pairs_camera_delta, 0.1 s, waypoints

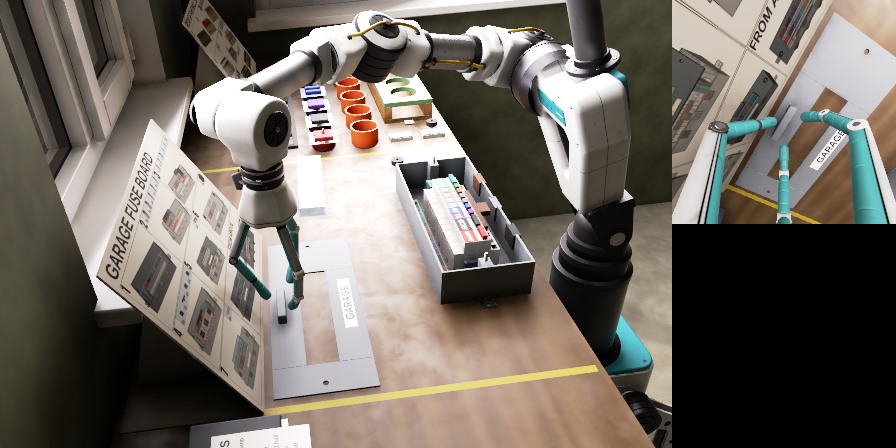R -90 107 970, 6 83 56, 99 -11 6, 48, tips 0 -20 200, 31 18 199, -31 18 199. Base. Camera 666, -6 -83 -56

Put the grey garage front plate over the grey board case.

position x=+3 y=+15 z=+10 rotation rx=-0.1 ry=+0.1 rz=-0.3 grip=+1 thumb thumb_x=+0 thumb_y=+1 thumb_z=+0 index index_x=+0 index_y=+0 index_z=+0 middle middle_x=+0 middle_y=+0 middle_z=+0 | base forward=+0 left=+0 turn_left=+0.0
